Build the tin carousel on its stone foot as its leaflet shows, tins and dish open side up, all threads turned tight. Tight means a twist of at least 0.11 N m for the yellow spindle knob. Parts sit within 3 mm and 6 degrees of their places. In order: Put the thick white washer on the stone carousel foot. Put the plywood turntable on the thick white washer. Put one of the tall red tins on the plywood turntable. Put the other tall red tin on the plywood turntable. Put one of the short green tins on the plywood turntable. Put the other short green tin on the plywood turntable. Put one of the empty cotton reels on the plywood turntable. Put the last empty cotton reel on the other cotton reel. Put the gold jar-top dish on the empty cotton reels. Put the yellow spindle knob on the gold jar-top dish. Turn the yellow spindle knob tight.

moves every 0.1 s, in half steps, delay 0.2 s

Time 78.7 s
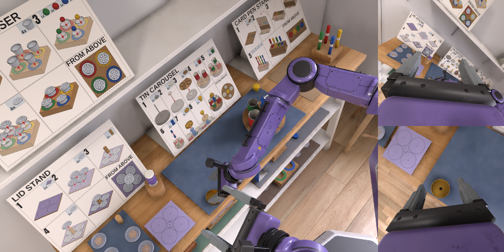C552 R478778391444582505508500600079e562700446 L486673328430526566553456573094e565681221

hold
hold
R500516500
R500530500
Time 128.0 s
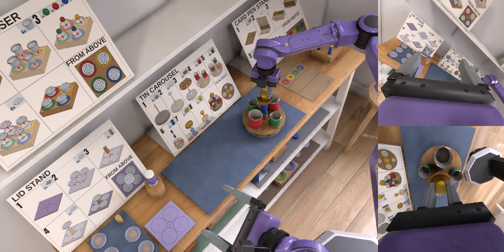C552 R537746470500600500585500447028e621692477 L487673328430526566553456573094e565681221

hold
hold
hold
hold
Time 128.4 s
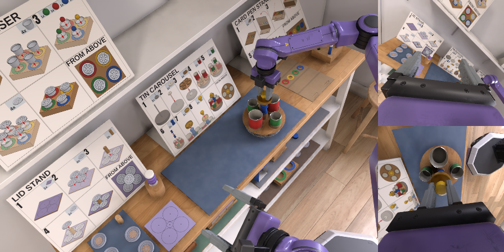C552 R537746470500600500574500433028e621692477 L487673328430526566553456573094e565681221

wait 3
R500496500500526500500
R500496500500546500500
R500496500500544500500
R500496500500526500500
hold
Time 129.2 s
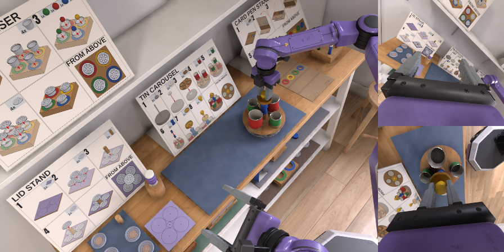C552 R537746470500600500562500422028e621692477 L486673328430526566553456573094e565681221

hold
hold
R500496500500500500510
R500496500500500500509
hold
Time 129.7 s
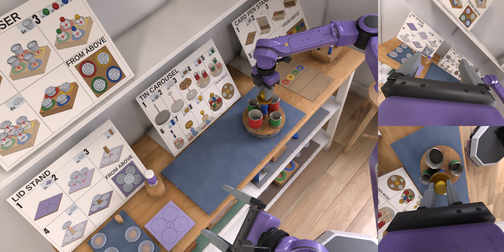C552 R537746470500600500557500418028e621692477 L486673328430526566553456573094e565681221

hold
hold
hold
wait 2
R502502498
